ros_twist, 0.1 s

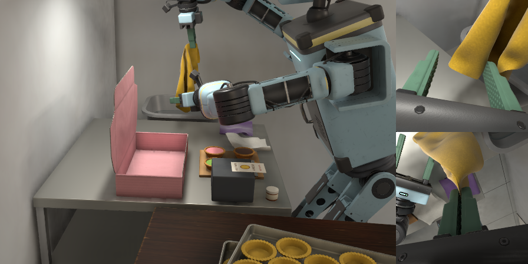R 492 -170 315, -16 -15 -98, -20 -96 18, 2. L 532 -122 122, 59 -76 -28, -79 -61 -1, 57. Base. Camera 460 1450 580, 0 -94 -35, -100 -1 3

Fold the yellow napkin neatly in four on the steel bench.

right_twist: {linear: {x: 0.000, y: 0.000, z: 0.000}, angular: {x: 0.00, y: 0.00, z: 0.00}}
right_gripper: {position: 0.000}
left_twist: {linear: {x: 0.007, y: -0.012, z: -0.002}, angular: {x: 0.00, y: 0.00, z: 0.00}}
left_gripper: {position: 0.057}
cmd_vel: {linear: {x: 0.000, y: 0.000}, angular: {z: 0.00}}
